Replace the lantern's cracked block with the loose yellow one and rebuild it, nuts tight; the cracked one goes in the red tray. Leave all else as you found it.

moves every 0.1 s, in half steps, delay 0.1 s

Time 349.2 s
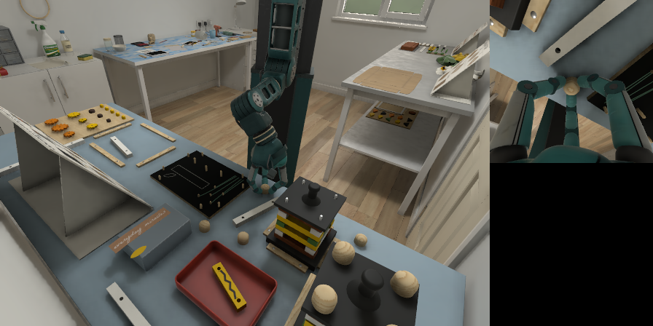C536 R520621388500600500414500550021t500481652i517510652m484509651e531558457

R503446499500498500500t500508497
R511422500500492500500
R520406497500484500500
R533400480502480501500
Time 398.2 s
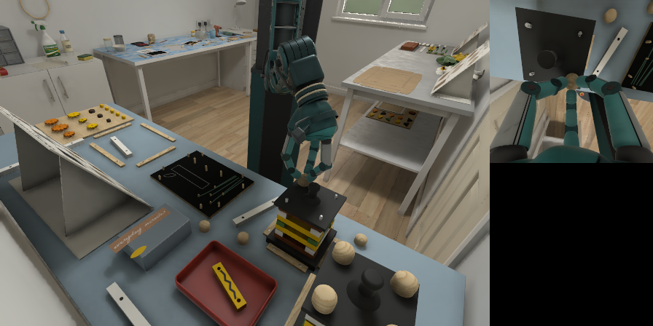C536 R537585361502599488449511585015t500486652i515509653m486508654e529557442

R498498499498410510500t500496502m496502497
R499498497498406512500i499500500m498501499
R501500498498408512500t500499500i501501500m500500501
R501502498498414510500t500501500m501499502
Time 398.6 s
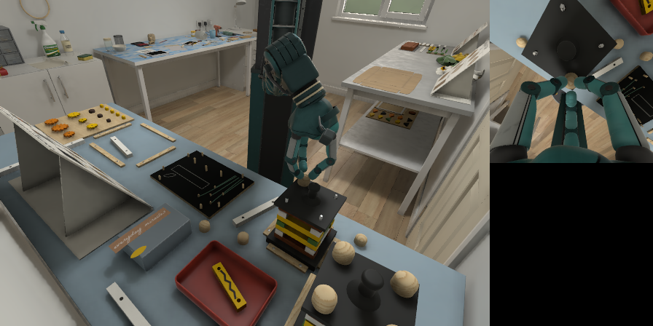C536 R537584361501599488409506540016t500483653i512507652m485509650e527556434

R501508498501446504500
R499516496500486500500t500501500
R499514497501536496500t500500499
R498510499503576492500t500501498i500500501m502499501
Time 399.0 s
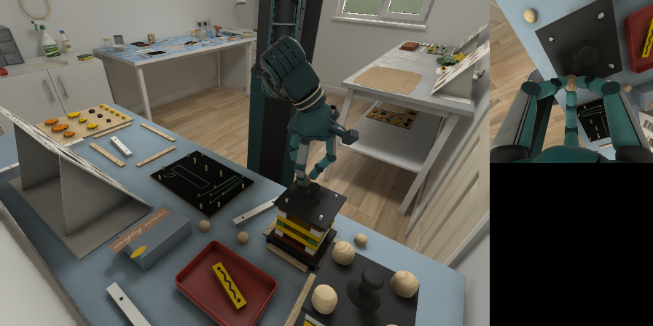C536 R537585360502599488400502501016t500484653i514508652m485509652e526554428

R501510498502594488500m503498501
R501508498500596487500t500504498i498499501m505497500
R501506498500596489500t500506498i495497500m508496498
R498504499500590489500t500507499i492496498m510494496
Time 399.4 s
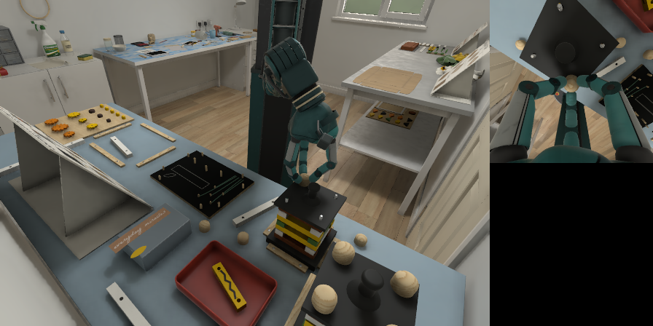C536 R537586360502599489419508559021t500483652i517510654m484510655e528556438

R498494499498558493500
R500486500498516499500
R500488500499466504500
R498496499499428508500t500498500i498499497m500500498
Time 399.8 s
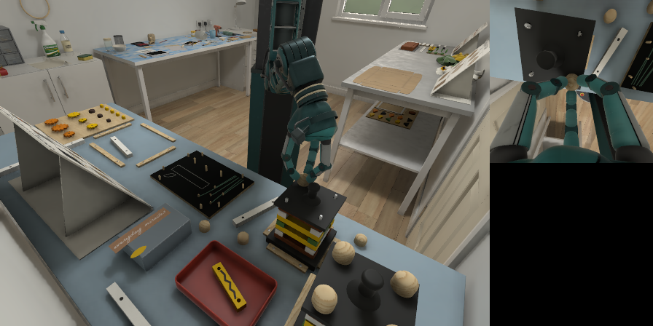C536 R537585361501599488450511586016t500485653i515509655m486508654e529557442

R499500497498410510500t500493501i500500496m496502498
R499500496498406512500t500489502i503502497m494504498
R499500497498406512500t500497500i502501499m496502499
R501498498498412510500t500502500i501501502m499500501
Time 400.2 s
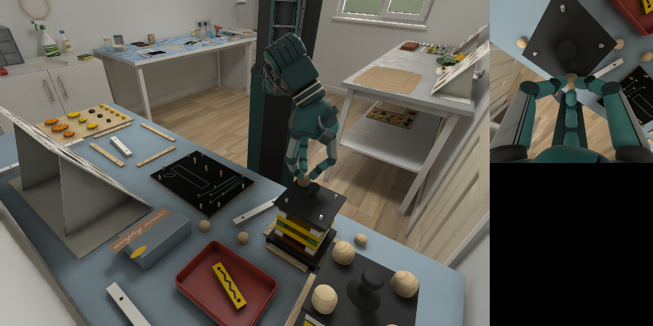C536 R537584361501599488413507549014t500483652i512507651m487508651e527556434

R501498498501446504500m502499501
R500498500502482501500t500503500
Rm502499501
R500500500
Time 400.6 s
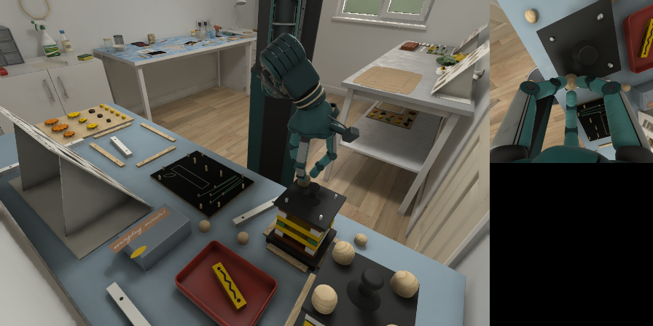C536 R537584360502599488400502500017t500483653i514508652m485508652e526554427

R500500500502504501500t500497500i503502500m497501500
R499500496512518502500t500491500i508504500m492504500
R500502494521532501500t500490500i508505500m492505500
R502508494517526500500
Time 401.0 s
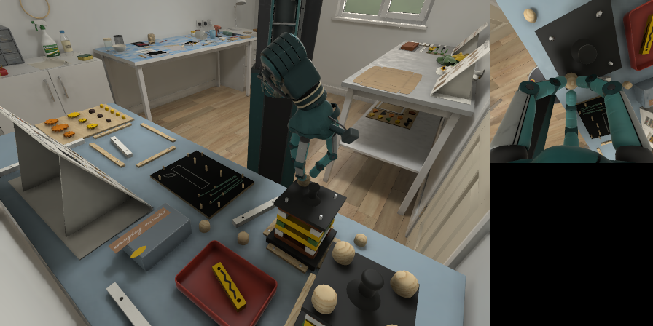C536 R537584360501600492400501506021t500481653i516510652m484509652e526553426

R501512498508514501500
R500516500
R499520502500502500500
hold
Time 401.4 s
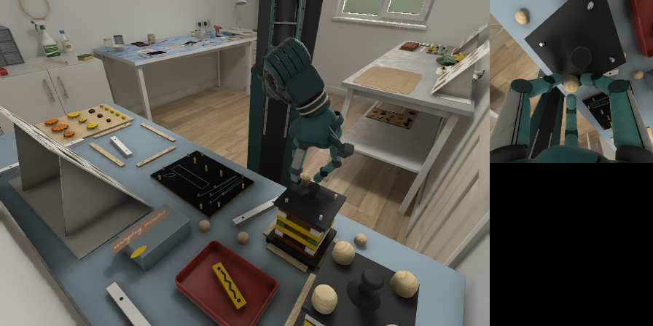C536 R537587360500600500402500519035t500474653i522513652m478513653e526553424

R500504500
hold
hold
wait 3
R500498500
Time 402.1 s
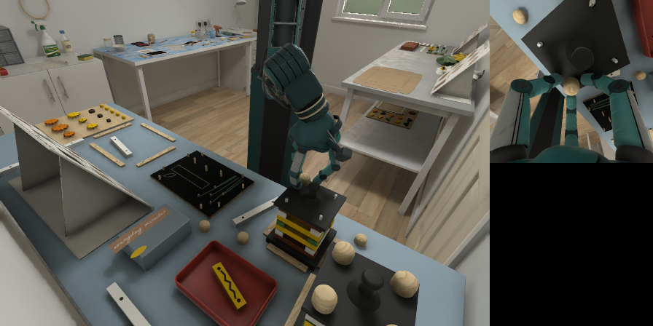C536 R537588360500600500402500519036t500474653i523513652m478513653e526553425

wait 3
Rt500506500i495497500m505497500
Ri491495500
Rt500506500i496498500
Rt500506500i495497500m505497500
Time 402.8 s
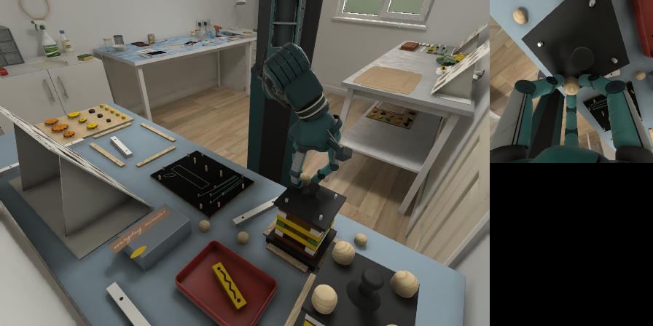C536 R537588360500600500402500519026t500479653i518510653m481511653e526553425

Rt500505498i494496497m507496497
Rt500514493i482489490m518489490
Rt500520488i474485482m526485482
Rt500519489
R500500500500516500500t500521488i472484480m528484480
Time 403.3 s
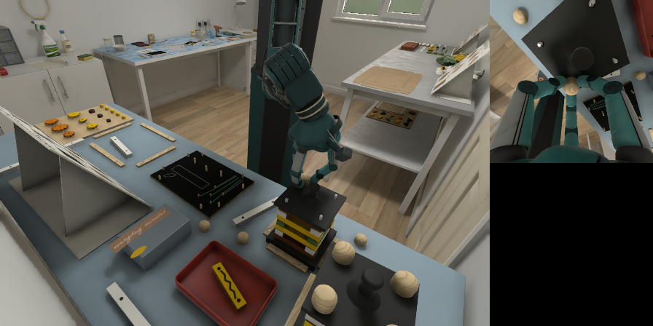C536 R537588360500600500402500519021t500482652i516509652m483510652e526553425

R500498500500546500500t500524486i469482477m531482477
R500498500500568500500t500526484i466481474m534481474
R499498502500576500500
R499498502498576499500
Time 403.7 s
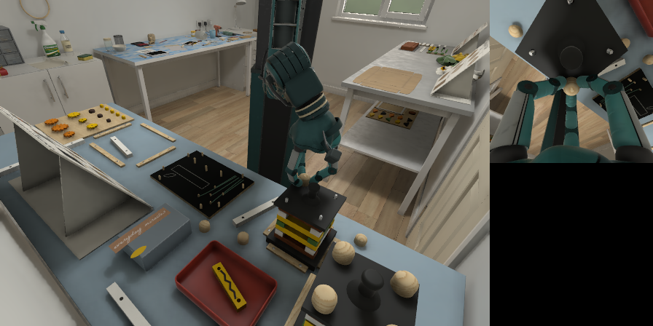C536 R537588360500600500409500541020t500482651i516509652m484509652e527554429

R500498500498576499500
R500498500500558500500
R500498500500528500500
R500498500
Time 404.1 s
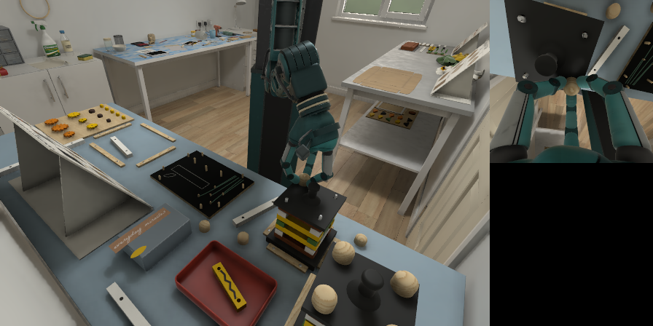C536 R537588360500600500444500583019t500482651i515509652m484509652e529556436

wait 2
Rt500514493i481489489m519490489
Rt500501500i499500500m501500500
Rt500499500i501500500m499500500
Rt500499500i501501500m499501500
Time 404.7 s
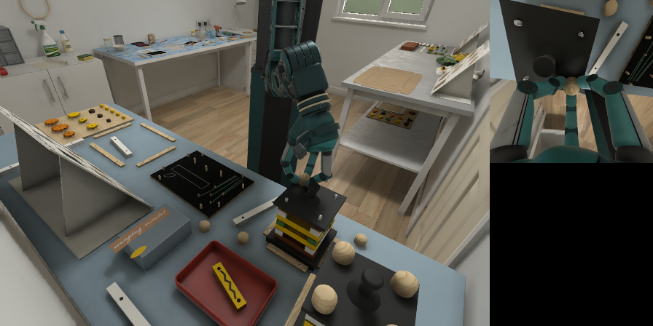C536 R537588360500600500449500586021t500482652i516509652m483510652e529556436

R500500500500502500500t500498499i501501499m499500499
Rt500498499i502501499m499501499
Rt500493500i506503500m495503500
Rt500494501m495503500
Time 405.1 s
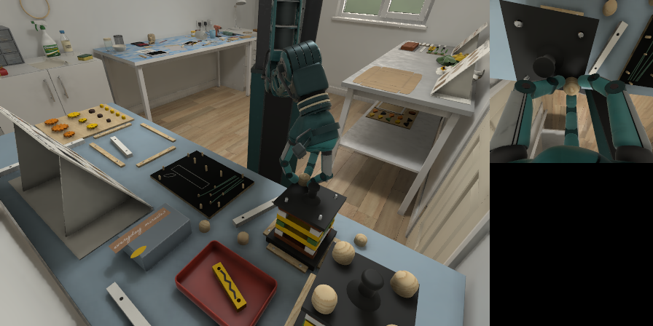C536 R537588360500600500450500587026t500479651i518511652m481511652e529556436

hold
Rm499501500
hold
Rt500499500
R500486500
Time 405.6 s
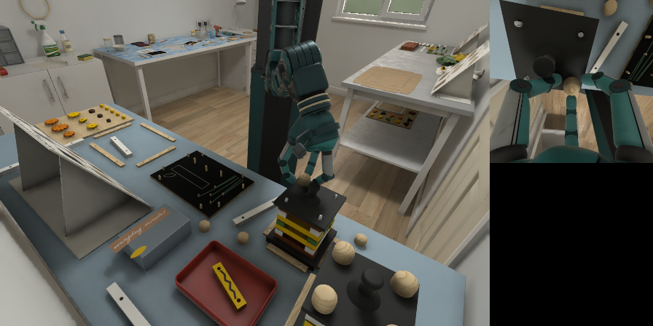C536 R537588360500600500450500587037t500474652i523514652m476514652e529556436

R500460500
R480454508500506500500
R444474520500514500500
R412506525500522500500
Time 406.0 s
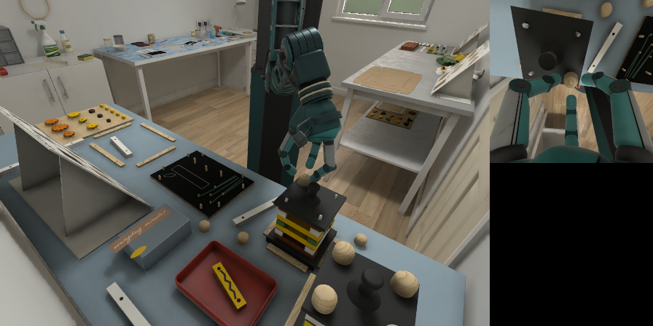C536 R536582361500600500452500588038t500473652i523514652m476514652e529556434

R393532519500526500500
R387548506502526501500
R388554491501526503500
R390556479499526502500
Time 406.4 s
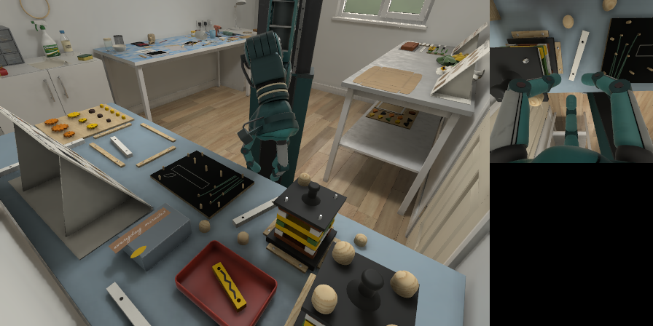C536 R514587364501600500468500595038t500473652i523514652m477514652e525556439

R393558472499526502500
R396562464499526502500
R402564460499526502500
R422562463499522502500
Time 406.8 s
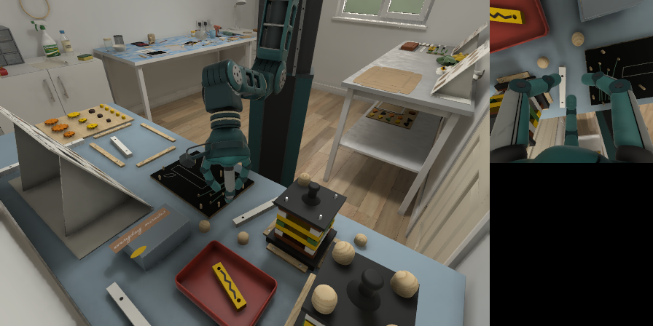C536 R491600359501600500487500599038t500473652i523514652m477514652e519555433

R455558473499516504500
R480542484499510504500
R496518494
hold
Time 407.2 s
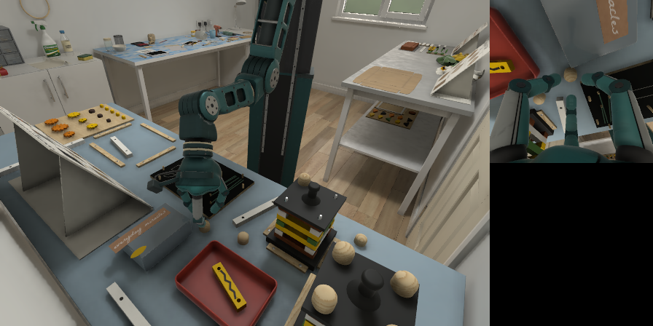C536 R480612353501600501500499600038t500473652i523514652m477514652e513552427

hold
hold
R502518501
R502536501
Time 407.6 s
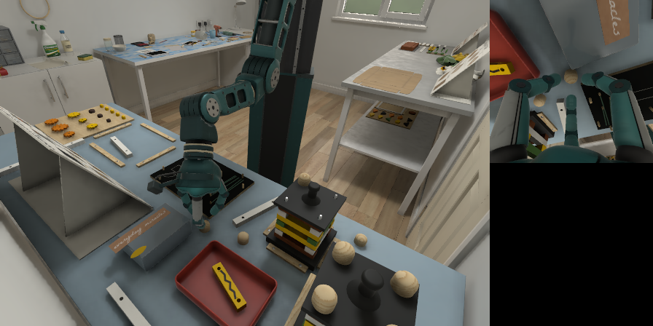C536 R480612353500600500500500600038t500473652i523514652m477514652e514552427

R502542501
R501536498
R500522500
R500506500
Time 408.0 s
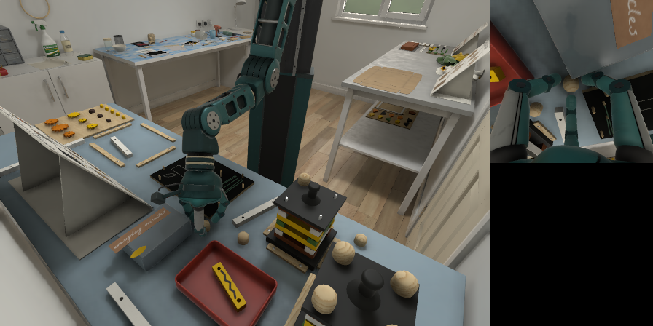C536 R480620353500600500500500600038t500473652i523514652m477514652e513552427

hold
hold
Rt500502500i498499500m502499500
Rt500507500i493496500m507496500
Rt500509500i493496500
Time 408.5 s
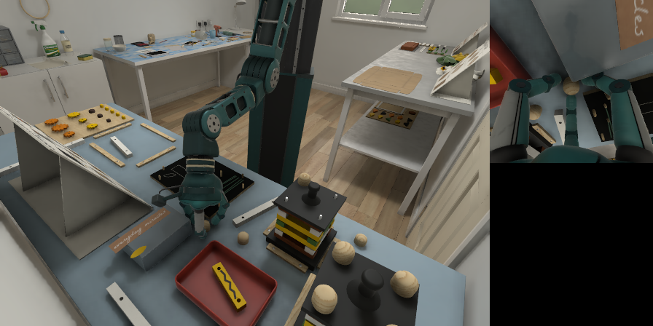C536 R480621353500600500500500600038t500473652i523514652m477514652e513552427

Rt500503499i496497498m504498498
Rt500501500i499499500m501499500
Rt500501499i498499499m502499499
Rt500506499i493496498m507496498
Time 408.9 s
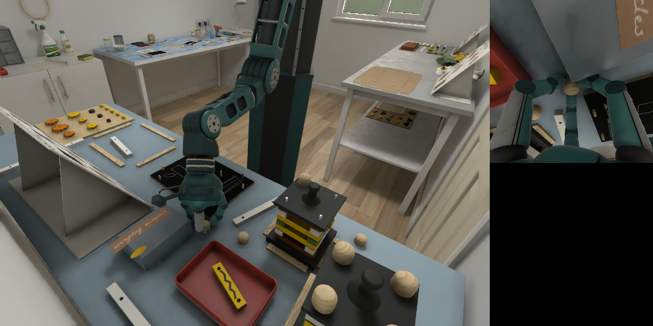C536 R480621353500600500500500600025t500479652i518510652m482510651e513552427

Rt500509497i489493495m511493495
R500496500t500509496i488493494m512493494
R500476500
R502454501500496500500m511494495
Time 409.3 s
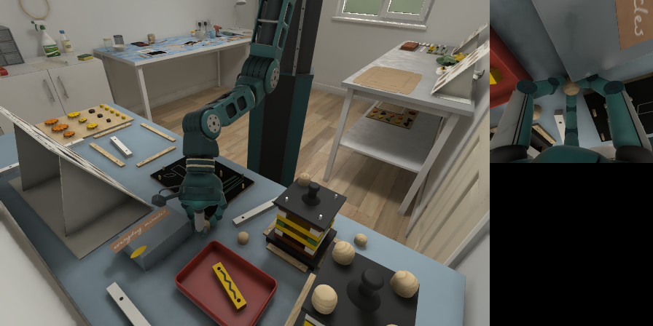C536 R480620353500600500500500600021t500481652i516509652m484509651e513552427

R514436497500480500500t500508497
R532426495500462500500
R555422490500446500500
R573424486501436498500
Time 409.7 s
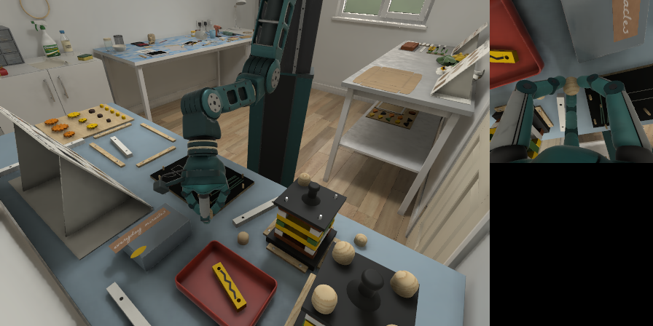C536 R483607352500600499486500599021t500481652i516509652m484509652e514552427

R585426484503432499500
R589428483503432499500
R591432484501432498500
R592434482501432498500
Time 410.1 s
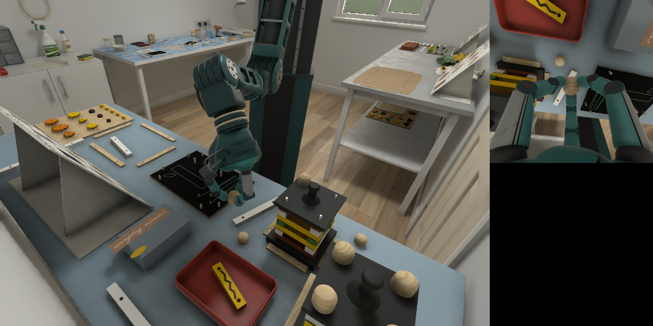C536 R500591350499600500441500581021t500481652i516509652m484509652e516551422

R593440483503432499500
R589452483501438498500
R569484487501452498500
R541512492501468498500
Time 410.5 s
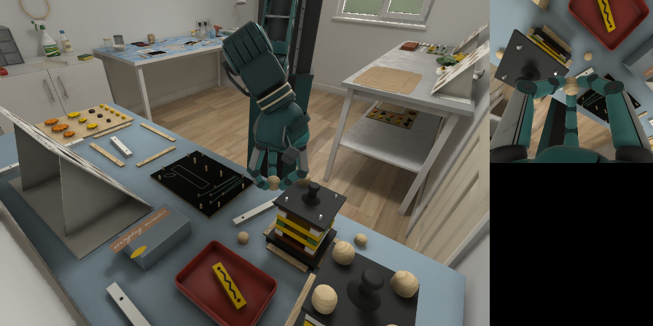C536 R520579346499600499410500543021t500481652i516509652m484509652e519547413

R518516496501484498500
hold
hold
hold
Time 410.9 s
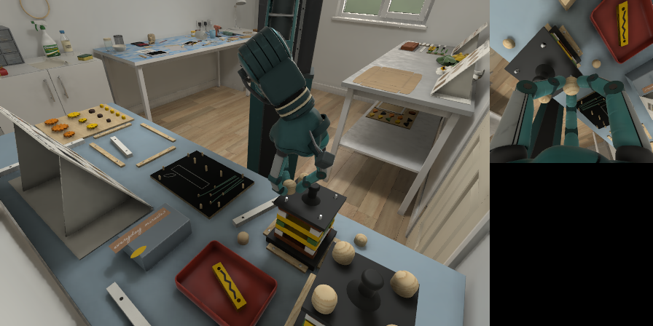C536 R526581345500600500404500529021t500481652i516509652m484509652e521546411

R499510502
R501522503
R501526503
R499522502
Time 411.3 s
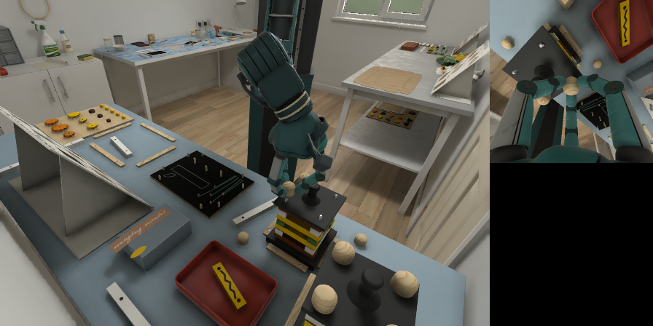C536 R526583345500600500404500529021t500481652i516509652m484509652e521547412

R499518502
R500516500500508500500
R500510500500546500500
R500504500500588500500
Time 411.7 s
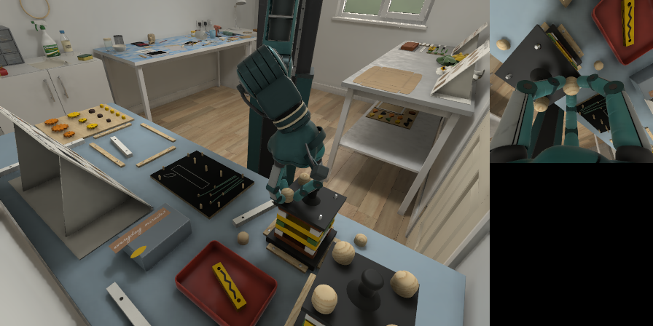C536 R525587345500600500405500532021t500481652i516509652m484509652e521548413

R500502500500608500500
R500502500500604500500
R500502500498566499500
hold
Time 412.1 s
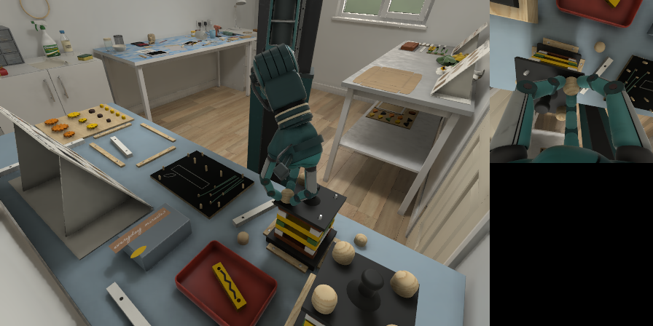C536 R525587345500600501448500586021t500481652i516509651m484509652e525552422

R500502500499504502500
hold
hold
Rt500507497i492495496m508495496
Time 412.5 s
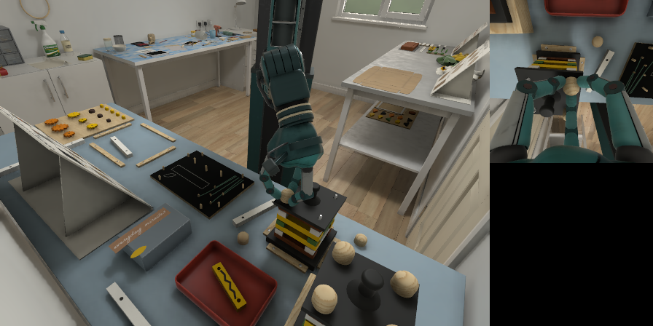C536 R525587346500600500458500591021t500481652i516509651m484509652e526552423

Rt500502499i497498499m503498499
Rt500499500i501500500m499500500
Rt500499500m499501500
Rt500498500i502501500m498501500
Rt500498500i502501500m498501500
Rt500496500i503502500m497502500
hold
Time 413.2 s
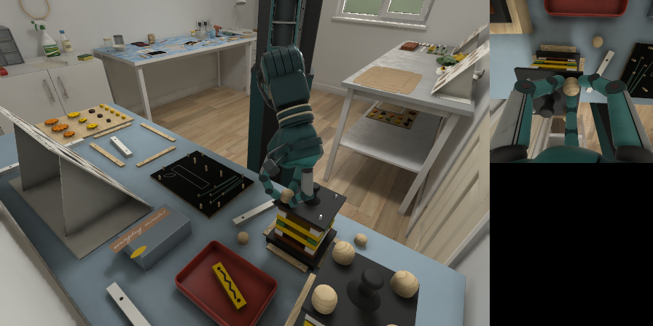C536 R525588345500600500458500591026t500478652i518511652m481511652e526552423

Rt500497500i503502500m497501500
hold
hold
Ri501501501
R500496500
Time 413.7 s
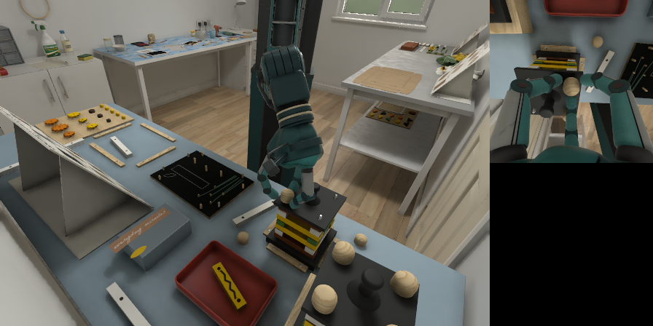C536 R525588346500600500458500591034t500475652i522513652m478513652e526552423

R500484500
R500474500500496500500
R498476499501478496500
R498484499502456494500
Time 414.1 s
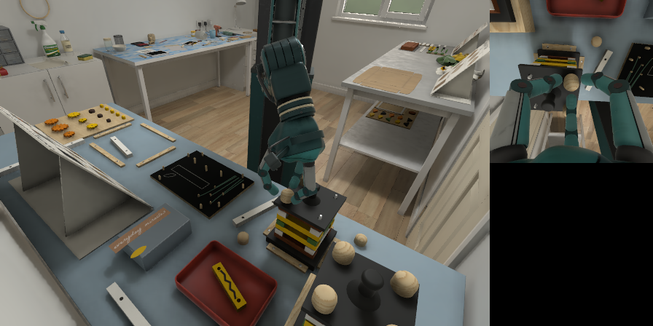C536 R526584346500600500455500589035t500475652i523513653m478513652e525552422

R498492499500438494500
R496496499497428490500
R496498499498424489500
R496498499497426490500
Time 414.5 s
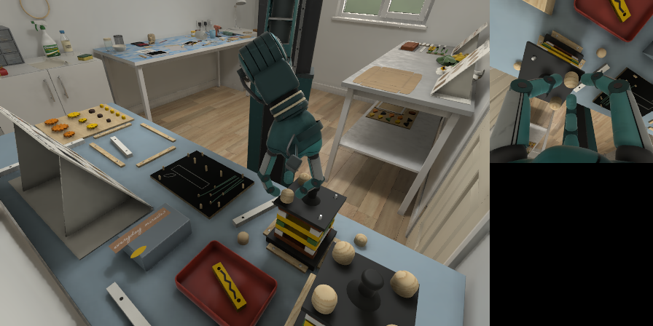C536 R525582346505600500423503564035t500475652i523513653m478513652e522549417

R498498499495430492500
R498498499495438492500
R498498499496462494500
R501500498499486497500
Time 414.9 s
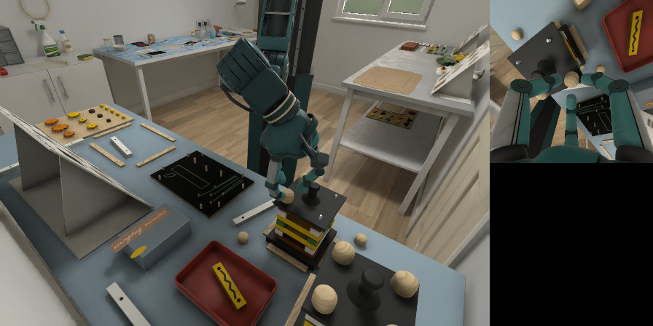C536 R525582345511599501401511513035t500475652i523513653m478513652e518545409

hold
hold
Rt500508501i491495500m508495501
Rt500510501
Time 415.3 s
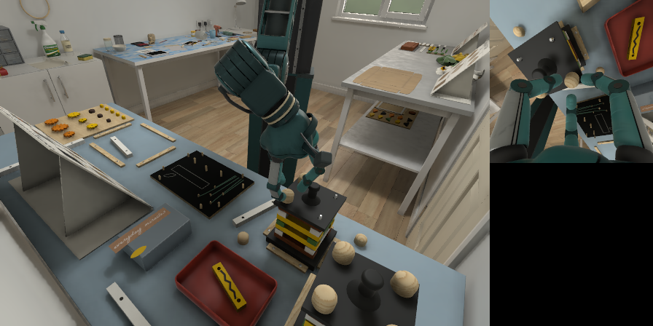C536 R525582345512599501401512510035t500475652i523513653m478513652e517544408

Rt500508500
hold
hold
hold
hold
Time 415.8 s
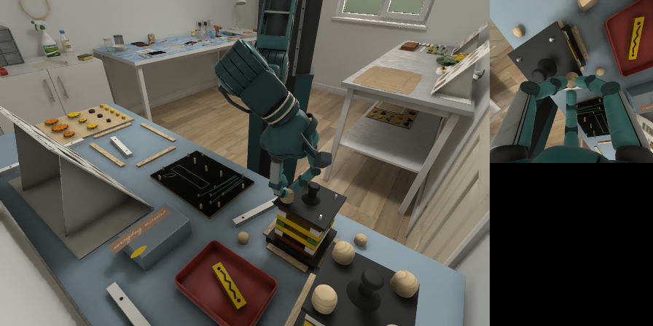C536 R525582345512599501401512510016t500484652i514508653m486508653e517544408

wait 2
R502514501500496500500
R502526501500500500500
R502520501506540500500
R502510501510586502500m501499499
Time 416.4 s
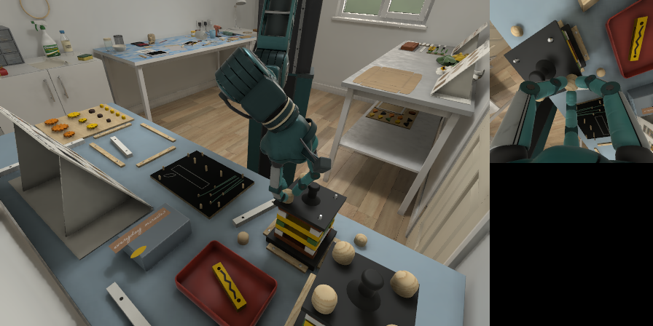C536 R525584345512599501402512513017t500483652i514508653m485509653e517544408

R502508501512608502500t500502501i499499500m502499499
R502508501515612501500t500503500i498499499m503498498
R502508501515612501500i496498498m505497498
R502506501512606502500t500504499i495497498m506497498
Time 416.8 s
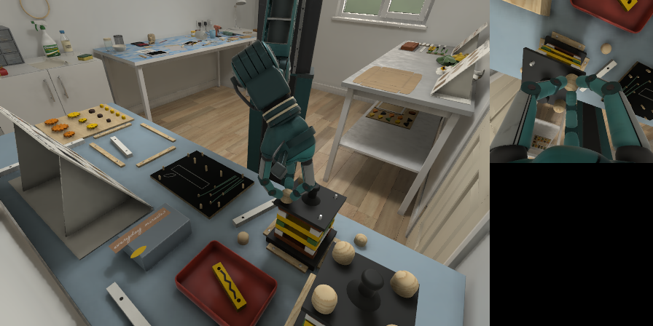C536 R525585345512599502440506580018t500484653i515509653m485509653e521550418

R500498500506566500500t500504498i494496498m506496498
R500490500502518501500
R498492499496460501500t500500499i499499500m499500500
R500496500490414498500t500498500m497502501
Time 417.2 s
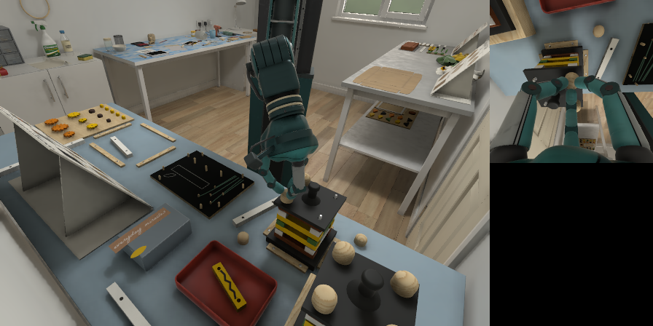C536 R525583345512599502469502595010t500486652i512507652m489506651e524552422

R500498500486394497500i503501501
R499498497486388497500m498501501
R499500497485388499500i501501500
R499500497488398498500
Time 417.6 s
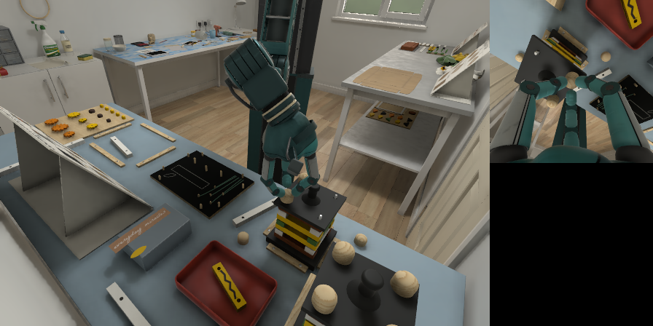C536 R525583345512599501411510544016t500484652i514508653m486508653e519548415

R501508498492436497500i499500500m501500500
R503516499498484499500
R501514503506542502500
R501510503512588502500t500501500i499499499m502499499
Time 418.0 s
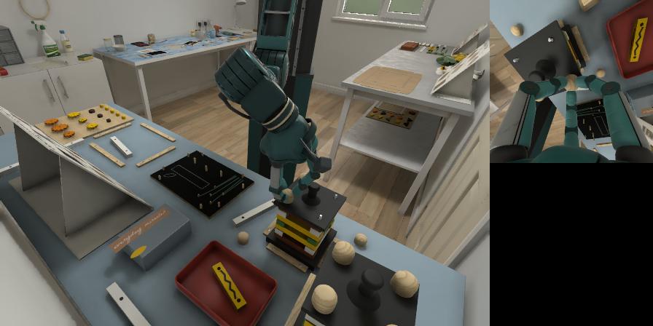C536 R525584345512599501401512512017t500483652i514508653m485509653e517544408

R502508501515610501500t500502500m503498499
R502508501515614501500t500503500i497498498m504498499
R502508501515614501500t500504500i496497498
R502506501512606502500t500505500i494497498m505497499
